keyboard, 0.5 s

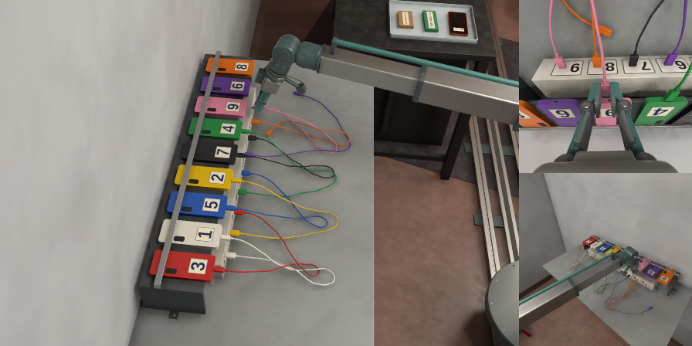R 0 1308 1440, -34 94 4, -11 1 -99, 12. Base. Camera 1434, 0 75 66, 100 0 0

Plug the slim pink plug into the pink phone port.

> a1 s1 x12
